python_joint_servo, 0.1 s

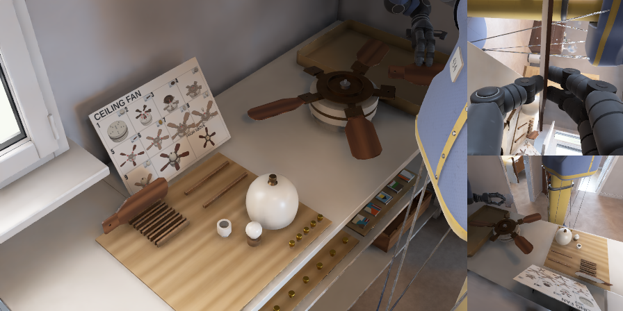R joints 28 96 -120 80 -64 96 -65, -25 -707 1040, 14 96 -22, 3 22 97, 0, tips 0 -11 175, 15 9 178, -15 9 177. Torso joints 920. Base. Camera 531 805 1996, 3 -75 -66, -100 -2 -3
arm.servo_j([0.491, 1.679, -2.087, 1.389, -1.124, 1.676, -1.126])
arm.gripper.move(0.000)
arm.move_thumb(0.000, -0.011, 0.175)
arm.move_index(0.015, 0.009, 0.178)
arm.move_middle(-0.015, 0.009, 0.177)
torso.move(0.920)
base.move(0.000, 0.000, 0.000)

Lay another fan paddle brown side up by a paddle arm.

arm.servo_j([0.367, 1.625, -2.082, 1.333, -0.981, 1.773, -1.086])
arm.move_thumb(0.000, 0.026, 0.151)
arm.move_index(0.015, -0.022, 0.160)
arm.move_middle(-0.015, -0.021, 0.161)
